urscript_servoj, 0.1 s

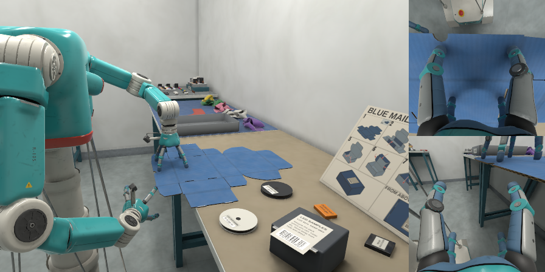R joints -10 27 -43 87 132 -34 7, 253 -68 728, 36 92 -17, 61 -37 -70, 126, tips 0 -73 123, 72 0 123, 0 72 123, -72 0 123. L joints 64 24 -81 92 65 -79 32, 391 51 812, 1 0 -100, -64 77 -1, 126, tips 0 72 123, 73 0 123, 0 -74 123, -73 0 123. Torso joints 494. Base. Camera 155 -936 1229, 34 89 -29, 93 -36 0
servoj([-0.1692, 0.4769, -0.7510, 1.5233, 2.3037, -0.5911, 0.1225]) # right
rq_move(0) # right
set_thumb([0.000, -0.073, 0.123]) # right
set_index([0.072, 0.000, 0.123]) # right
set_middle([0.000, 0.072, 0.123]) # right
set_ring([-0.072, 0.000, 0.123]) # right
servoj([1.1137, 0.4134, -1.4117, 1.6007, 1.1386, -1.3760, 0.5535]) # left
rq_move(0) # left
set_thumb([0.000, 0.072, 0.123]) # left
set_index([0.073, 0.000, 0.123]) # left
set_middle([0.000, -0.074, 0.123]) # left
set_ring([-0.073, 0.000, 0.123]) # left
set_torso([0.494])
set_base([0.000, 0.000, 0.0000])

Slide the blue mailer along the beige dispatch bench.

servoj([-0.1656, 0.4760, -0.7502, 1.5205, 2.3040, -0.5921, 0.1243]) # right
servoj([1.1334, 0.4215, -1.3920, 1.6152, 1.1753, -1.4058, 0.5507]) # left
set_middle([0.000, -0.068, 0.125]) # left
set_ring([-0.066, 0.000, 0.126]) # left
set_base([0.000, 0.000, 0.0003])
